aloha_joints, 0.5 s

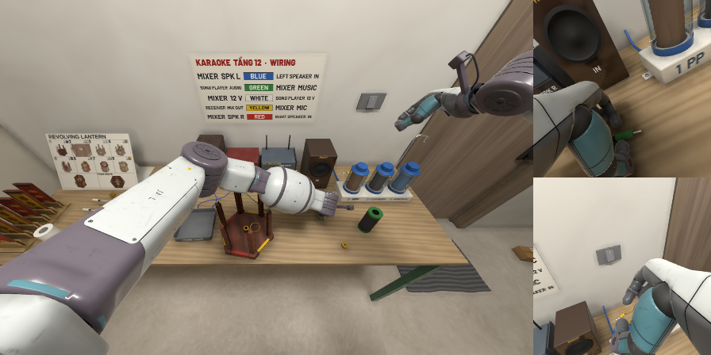R joints 98 85 -81 121 62 -60 95, 645 -420 465, 36 44 -82, 77 -64 -1, 15, tips 24 33 133, 26 83 135, 9 54 93. L joints 83 -1 -116 80 35 -63 110, 629 -259 -2, 0 -10 -100, -100 0 0, 14, tips 24 -34 133, 26 -82 135, 9 -55 93. Torso joints 560. Base. Head 0 45. Camera 120 0 743, 71 0 -71, 0 -100 0
[1.453, -0.017, -2.032, 1.405, 0.613, -1.096, 1.922, 0.12, 0.024, -0.034, 0.133, 0.026, -0.082, 0.135, 0.009, -0.055, 0.093, 1.711, 1.480, -1.410, 2.104, 1.074, -1.050, 1.656, 0.12, 0.024, 0.033, 0.133, 0.026, 0.083, 0.135, 0.009, 0.054, 0.093, 0.560, 0.000, 0.000, 0.000, -0.001, 0.784]

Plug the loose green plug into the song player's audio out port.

[1.454, -0.017, -2.031, 1.402, 0.617, -1.093, 1.916, 0.05, 0.024, -0.039, 0.134, 0.027, -0.074, 0.135, 0.009, -0.055, 0.093, 1.712, 1.480, -1.409, 2.104, 1.075, -1.050, 1.655, 0.12, 0.024, 0.034, 0.133, 0.025, 0.083, 0.135, 0.009, 0.054, 0.093, 0.560, 0.000, 0.000, 0.000, -0.002, 0.784]
